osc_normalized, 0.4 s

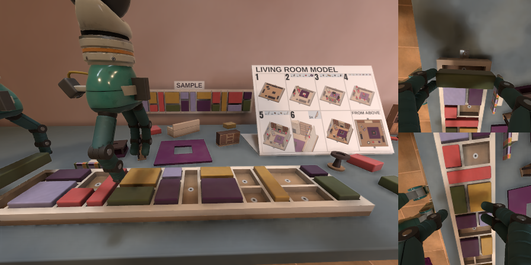R 431 73 102, 4 1 -100, 98 -19 4, 56, tips 0 -38 145, 12 36 146, -12 36 146. L 480 299 82, 1 -1 -100, 99 -13 1, 95, tips 0 58 146, 12 -54 147, -12 -54 147. Base. Camera 197 -14 227, 93 -14 -33, -15 -99 0

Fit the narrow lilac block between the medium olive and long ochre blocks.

[-0.060, -0.697, 0.006, 0.002, 0.008, -0.084, 0.08, 0.000, 0.000, 0.000, 0.000, 0.000, 0.000, 0.000, 0.000, 0.000, -0.008, -0.004, -0.010, 0.000, 0.000, 0.000, -0.27, 0.000, 0.000, 0.000, 0.000, 0.000, 0.000, 0.000, 0.000, 0.000, 0.000, 0.000, 0.000]
